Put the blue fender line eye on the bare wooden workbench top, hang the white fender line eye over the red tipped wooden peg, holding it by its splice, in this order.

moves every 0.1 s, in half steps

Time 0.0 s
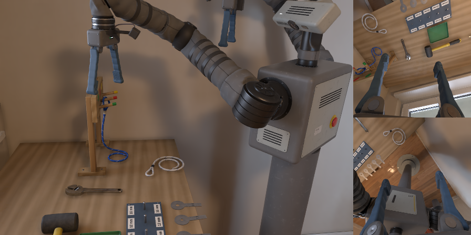C522 R550547556500600500536500593124e614510602 L450571475500600500464500407124e508538527

hold
L501500498
L503498490498496499500
L508492477494490499500
L515486460489482499500
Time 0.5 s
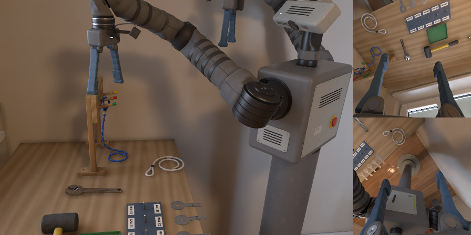C522 R550547556500600500536500593124e614510602 L451571474500600499465499406124e508538527

L525480443483474497500
L535472428480466495500e478516490
L547464416475458495500e471520486
L560454410471450495500e468524484
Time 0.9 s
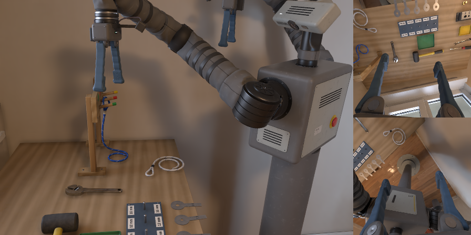C522 R550547556500600500536500593124e614510602 L457566461503599487485488402124e504540525

L575446407464442494500e466526483
L590434408462434495500e465528481
L607426415458426497500e463530477
L622416429454420497500e459534475
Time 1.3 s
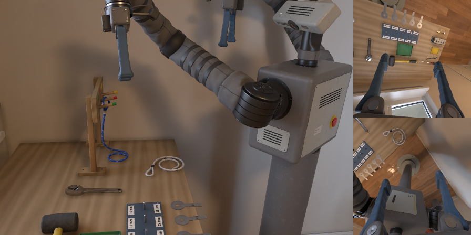C522 R550547556500600500536500593124e614510602 L472555445514594468524466409124e498545521

L636410450450414500500e458540472
L647406474447410500500e456544468
L656406504444404506500e457546467
L657412535442400509500e457548462
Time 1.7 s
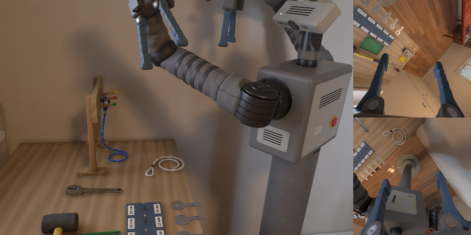C522 R550547556500600500536500593124e614510602 L494540438532583455561446442124e490552516

L651424561441398515500e455546457
L641442576443400523500e452538443
L628464578447404533500e449526428
L611486571450408541500e447512411
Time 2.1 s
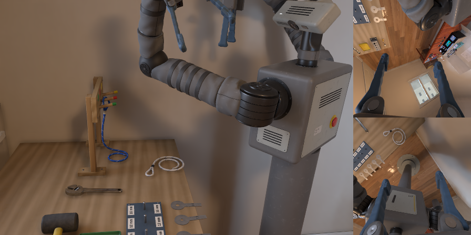C522 R550547556500600500536500593124e614510602 L524526450552572453585451518124e482558507

L594504566450412545500e449504398
L578518566447416546500e453502391
L560532568446420543500e458502390
L544546568447422541500e465504386
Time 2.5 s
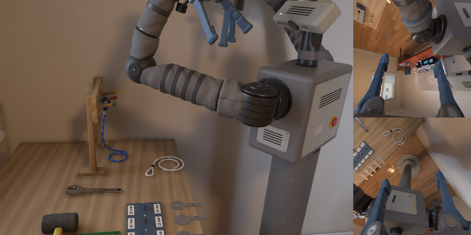C522 R550547556500600500536500593124e614510602 L540529463553573457570491571124e474559489

L528556564446426539500e471506388
L513562558446430536500e478506387
L502568549447434534500e483508390
L492572539447438533500e490508394
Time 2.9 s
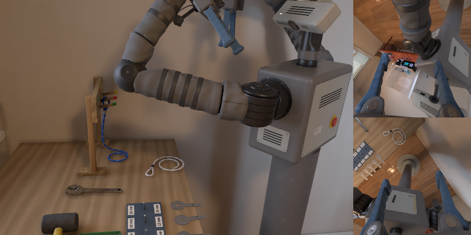C522 R550547556500600500536500593124e614510602 L543540474555570455531533589124e469560470

L487572527449444529500e495510399
L483570518451448523500e499510403
L482568508454454520500e505512409
L481564501458460518500e507512417
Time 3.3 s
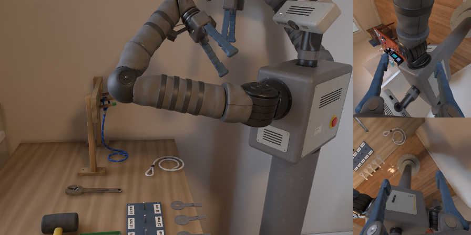C522 R550547556500600500536500593124e614510602 L540553478560564452495563577124e469563452

L482558495460466514500e510510425
L484552491464470512500e511510435
L488546489469474510500e512508442
L491540488475478509500e511508451
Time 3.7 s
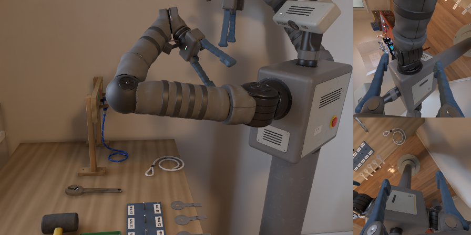C522 R550547556500600500536500593124e614510602 L538563476565556449476579557124e470565439

L494532490478482506500e510506462
L496524491482488504500e508506470
L497518494486492504500
L498510495
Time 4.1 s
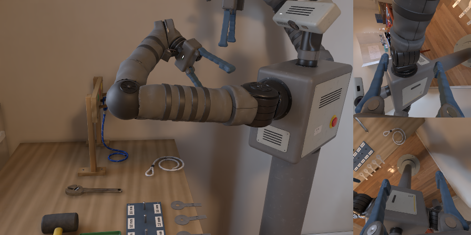C522 R550547556500600500536500593124e614510602 L537568474568552449469584544124e472566433

hold
hold
hold
L503506520502500501460
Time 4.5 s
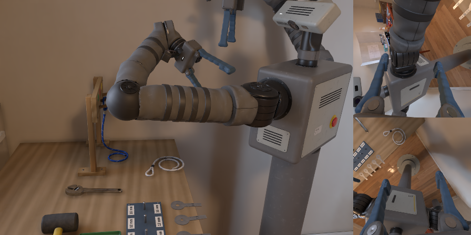C522 R550547556500600500536500593124e614510602 L537568474568552449468584543124e472566433

L506514542503500502460
L512526573505500503460
L517538597507500504500
L523550616510500506460
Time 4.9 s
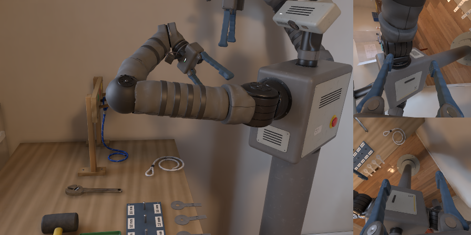C522 R550547556500600500536500593124e614510602 L539574488567555450467582546087e469566444

L524560626513502510460
L523570627513502514466
L520580624513502518500
L516588619512504523500
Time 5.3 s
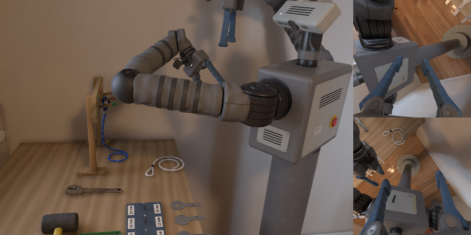C522 R550547556500600500536500593124e614510602 L543587511560564452461576552050e468567467

L507596614515506527500
L497604608515508531500
L486610600515508536500
L470614591514510540500
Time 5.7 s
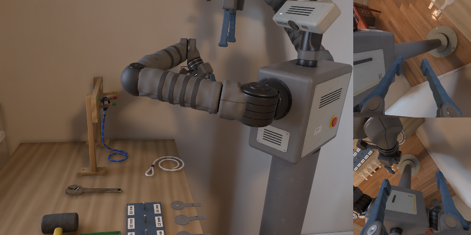C522 R550547556500600500536500593124e614510602 L542605530544577454451563560050e472567486

L454614587515514543500
L436610579513516546500
L419604572512518548500
L402594565513522551500
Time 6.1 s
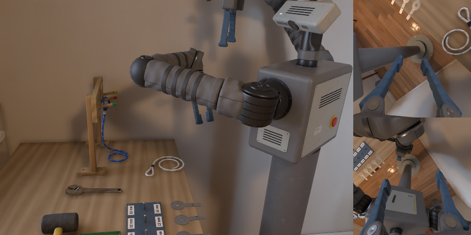C522 R550547556500600500536500593124e614510602 L533623542520588456443547568050e477563499

L388584557510524551500
L373566551508526555500
L363550545507526554500
L354530540504526555500
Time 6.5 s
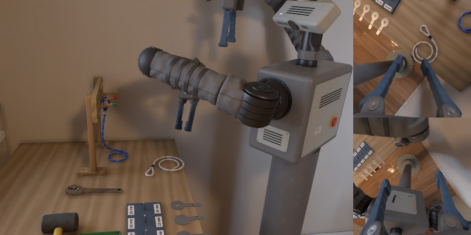C522 R550547556500600500536500593124e614510602 L508637553481590460444523579050e482557507

L350514535502526554500
L347496532499528552500
L349480528497528551500
L352460523495526550500
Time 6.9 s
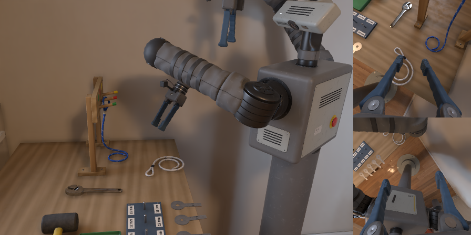C522 R550547556500600500536500593124e614510602 L481637559448578465453508588050e487550511

L356446520493524549500
L360438518490522547500
L363438515490522543500
L367450508491518536500
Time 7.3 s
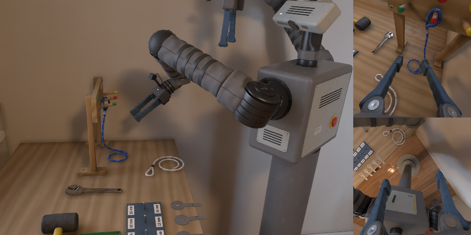C522 R550547556500600500536500593124e614510602 L456626562425559470464502593050e491544513

L375466499493514528500
L387488490496508519500
L402502487
L420510483
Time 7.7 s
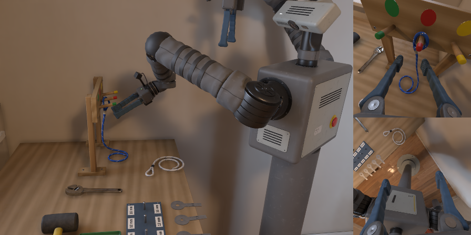C522 R550547556500600500536500593124e614510602 L437624561418550472468500595050e488545510

L439510486
L457508490
L472506493500502500500
L484504496
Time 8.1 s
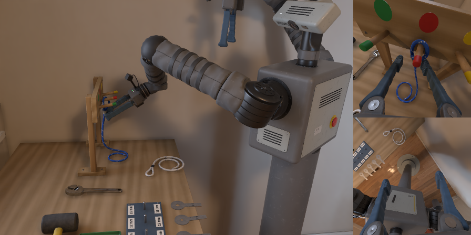C522 R550547556500600500536500593124e614510602 L429626559418550472468500595050e485547507

hold
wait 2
L500498500500500500460
L500498500500500500460
L500500500500500500460
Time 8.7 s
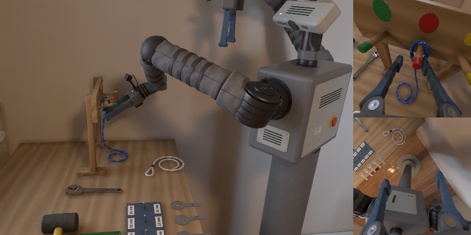C522 R550547556500600500536500593124e614510602 L429626559418550473469500595048e485548506

L500500500500500500460
L500500500500500500474
hold
hold
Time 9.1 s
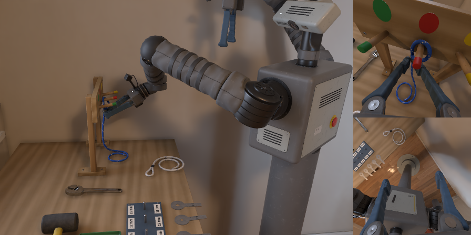C522 R550547556500600500536500593124e614510602 L429626559418550473469500595011e485548506

hold
hold
hold
L502498501
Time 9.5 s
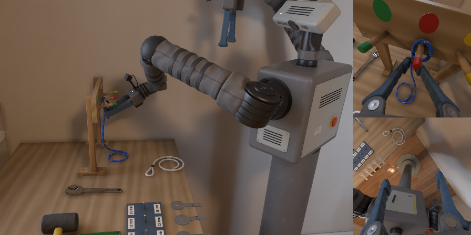C522 R550547556500600500536500593124e614510602 L429626559418550473468500595008e485548506

L506496501
L519490504
L534484505
L551482508
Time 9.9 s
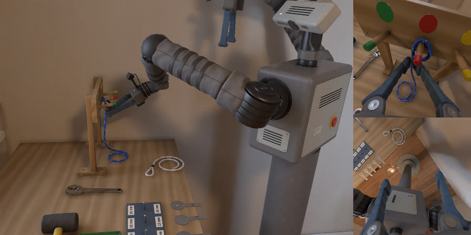C522 R550547556500600500536500593124e614510602 L431625559418550473469500595008e486546507

L566482509
L574486507505496498500
L576492499512492495500
L572506483524486490500
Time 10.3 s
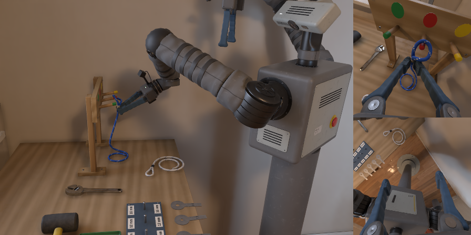C522 R550547556500600500536500593124e614510602 L444622560419552474467497594008e489542509

L564518467538480485500
L558530457550474480500
L553536450559468476500
L551538446561464472500
